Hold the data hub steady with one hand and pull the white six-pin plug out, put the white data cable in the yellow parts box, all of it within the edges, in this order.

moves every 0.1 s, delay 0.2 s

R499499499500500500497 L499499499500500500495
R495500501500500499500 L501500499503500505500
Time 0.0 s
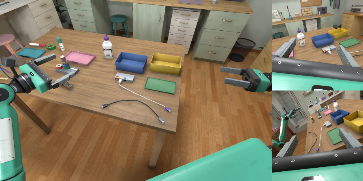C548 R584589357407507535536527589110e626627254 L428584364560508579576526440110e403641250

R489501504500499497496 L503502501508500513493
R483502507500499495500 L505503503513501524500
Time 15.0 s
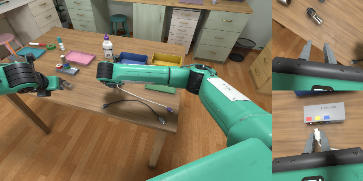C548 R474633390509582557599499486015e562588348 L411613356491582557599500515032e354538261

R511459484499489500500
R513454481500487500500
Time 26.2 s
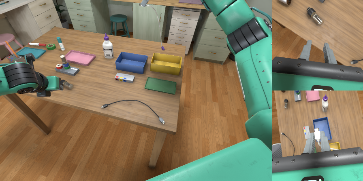C548 R506549423447582520530496595015e586552350 L410613356491582557599500515032e353538261

R488530517500502501500
R488528522499503501500
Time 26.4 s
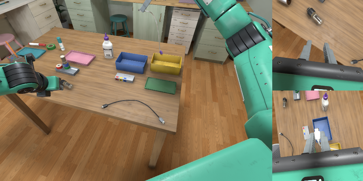C548 R504556425447582520530496595015e585555350 L410613356491582557599500515032e353538261

R496526526498505501500
R505525526498507502500
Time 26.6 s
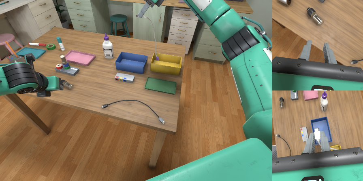C548 R502563430446582520532497595015e581557351 L410613356491582557599500515032e353538261

R517524521497508502500
R527524513496509503500
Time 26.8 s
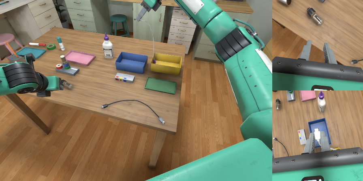C548 R501568436447582521536500593015e578559352 L410613356491582556599500515032e354538261

R532524505496510503500
R532524497496511503500 L501499499
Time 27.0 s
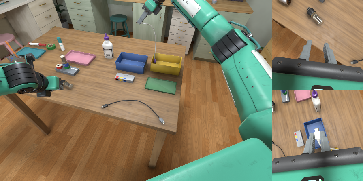C548 R505574440447582522541503591015e580561351 L410613356491582556599500515032e354538261

R529523489496511504500
R526524482495512504500
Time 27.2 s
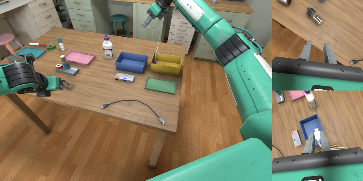C548 R512580441446581523548507587015e586565349 L410613356491582557599500515032e353538261

R522523475495513504500
R517521469496513504500
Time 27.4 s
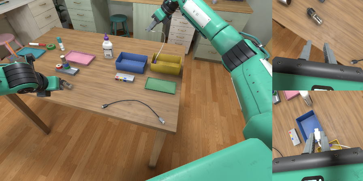C548 R519585439446580526556511582015e595569346 L410613356491582557599500515032e353538261

R512520466496513503500
R509520466496514503500
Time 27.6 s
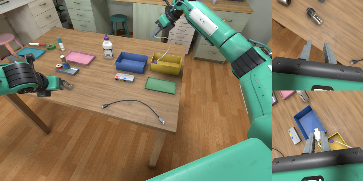C548 R523590433447580529563515576015e604573341 L410613356491582557599500515032e353538261

R507521468496516503500
R506522470496517503500
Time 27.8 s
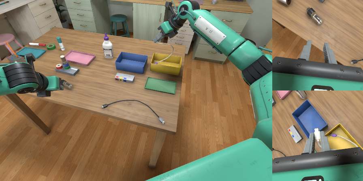C548 R525595426448579532571519568015e611575336 L410613356491582557599500515032e353538261

R506522478496517503500
R506523487496517502500
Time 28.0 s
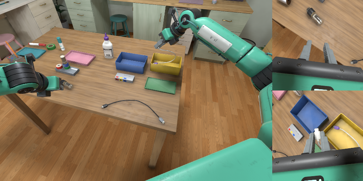C548 R527600419450579536578523558015e617577331 L410613356491582557599500515032e353538261

R507525501495518501500
R508526513495518500500
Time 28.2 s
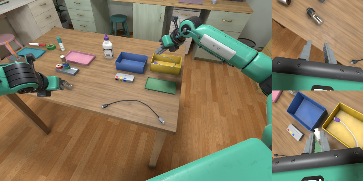C548 R529605415454579540585526547015e620578329 L410613356491582557599500515032e353538262

R508527522494516499500
R508527526494514498500
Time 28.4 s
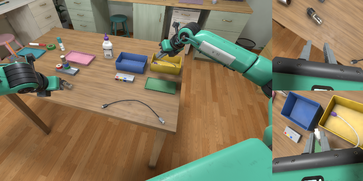C548 R530611417459580543590528534015e618580329 L410613357491582557599500515032e353538262

R507529525493513497500
R505531521492511497500
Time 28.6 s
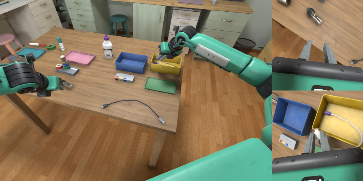C548 R532617422464583543593529522015e614582332 L410613357491582556599500515032e353538262

R502530514492508497500
R501527507492505497500
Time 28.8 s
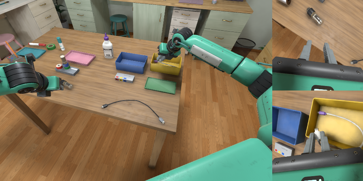C548 R533624428470586541595528511015e609584335 L410613356491582556599500515032e353538261

R500521501493503497500
R499514498495501498500
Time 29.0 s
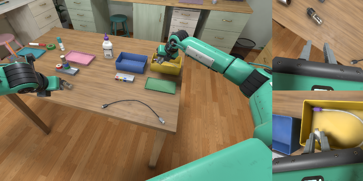C548 R534631431474589537596527504015e604586337 L410613356491582556599500515032e353538261

R499506497
hold
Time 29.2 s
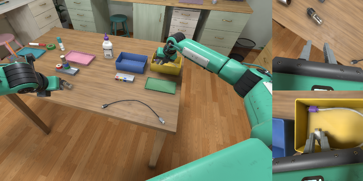C548 R534635431476591533597525501015e602586338 L410613356491582556599500515032e353538261

R500498499500500500500
hold
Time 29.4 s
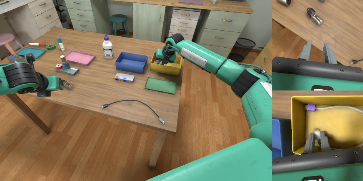C548 R534636430476592532597524501015e602587338 L410613356491582557599500515032e353538261

R499499499500500500525
hold
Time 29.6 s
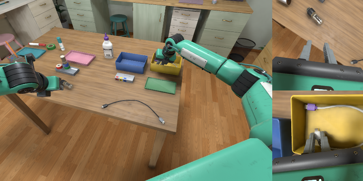C548 R534636431476592532597524501015e602587338 L410613356491582557599500515032e353538261

hold
hold
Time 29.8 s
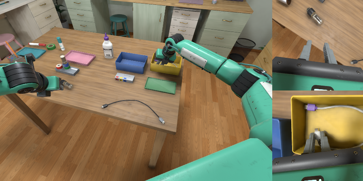C548 R534636431477592532597524501027e602587338 L410613356491582557599500515032e353538261

R500497499
R500489499
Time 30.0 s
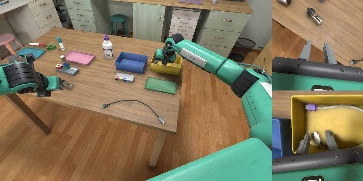C548 R533636431477592532597524501040e602587338 L410613356491582557599500515032e353538261

R500479499
R500471500
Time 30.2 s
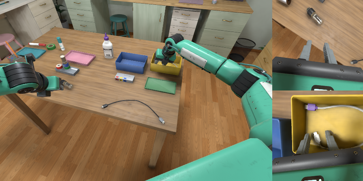C548 R533636430477592532597524501040e602586338 L410613356491582557599500515032e353538261

R501466498
R501459492
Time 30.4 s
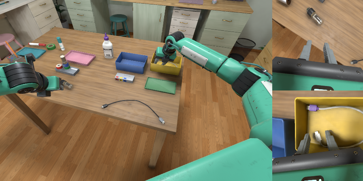C548 R533631430476592532597524501040e602584338 L410613356491582556599500515032e353538261

R502455484
R503460472
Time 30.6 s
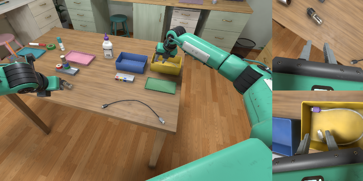C548 R534623430476592532597524501040e604581339 L410613356491582556599500515032e353538261

R504469463
R504478467
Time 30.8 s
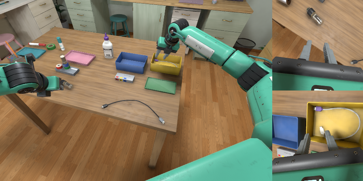C548 R534613426476592532597524501040e608578337 L410613356491582556599500515032e353538261

R503486476
R500494487
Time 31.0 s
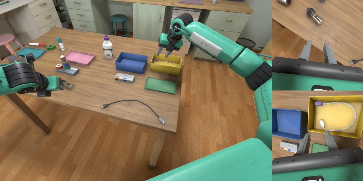C548 R535607418477592532597524501040e613576334 L410613356491582557599500515032e353538261

R500498495
hold
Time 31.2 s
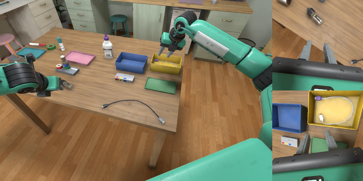C548 R536605414477592532597524501040e615576333 L410613356491582557599500515032e353538262

hold
L500499498
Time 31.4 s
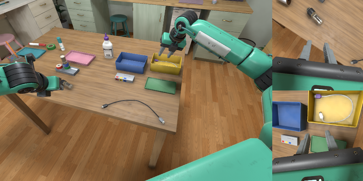C548 R536605413477592532597524501040e615575333 L410613356491582556599500515032e353538261

hold
hold
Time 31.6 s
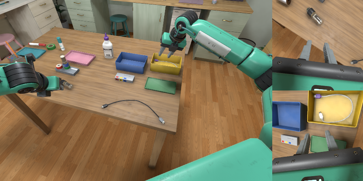C548 R536605413477592532597524501040e615575333 L410613356491582556599500515032e353538261

hold
hold
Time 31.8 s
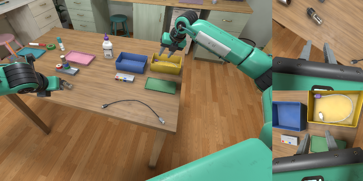C548 R536605413477592532597524501040e615575333 L410613356491582557599500515032e353538261

hold
hold
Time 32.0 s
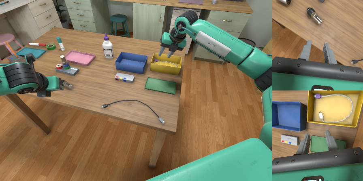C548 R536605413477592532597524501040e615576333 L410613356491582557599500515032e353538261

hold
hold
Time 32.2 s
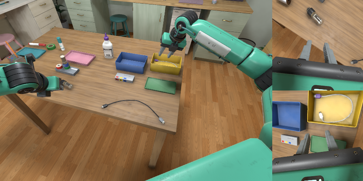C548 R536605413477592532597524501040e615576333 L410613356491582557599500515032e353538261

done
